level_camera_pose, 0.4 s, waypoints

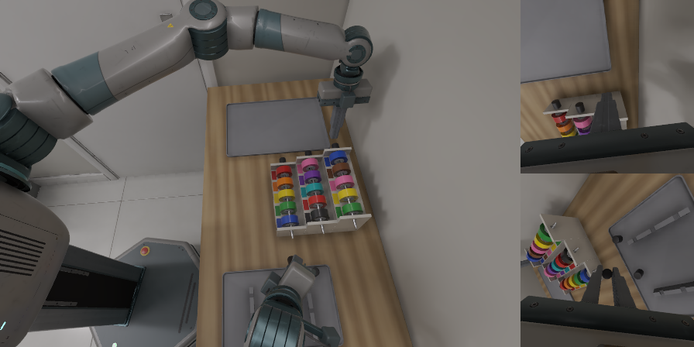R 59 640 95, 20 84 50, -53 52 -67, 21. L 205 629 478, 1 98 -20, 100 1 7, 0. Base. Camera 1556, -3 88 48, 100 3 0
R515660274520584550447552433021 L551657369501598480600501507000 B500500500

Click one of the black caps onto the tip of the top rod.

R546656282519552583440573468000
